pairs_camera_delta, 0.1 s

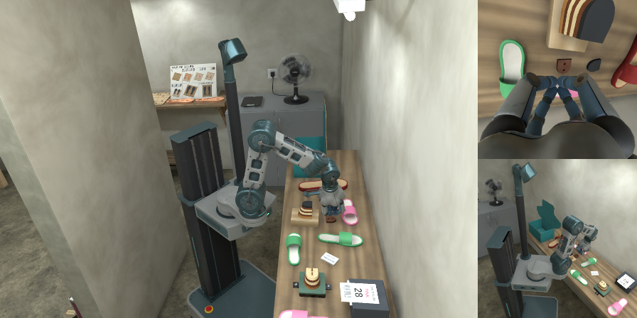R 396 218 1517, 24 68 70, 69 -62 37, 7, tips 0 -13 158, 13 0 158, 0 13 158, -13 0 158. Base. Camera 1073, -11 -86 -50

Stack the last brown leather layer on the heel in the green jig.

position x=+5 y=-3 z=+19 rotation rx=+7.4 ry=-6.8 rz=+2.0 grip=-1 thumb thumb_x=+0 thumb_y=+1 thumb_z=+0 index index_x=+0 index_y=+0 index_z=+0 middle middle_x=+0 middle_y=+0 middle_z=+0 ring ring_x=+0 ring_y=+0 ring_z=+0 | base forward=+0 left=+0 turn_left=+0.0
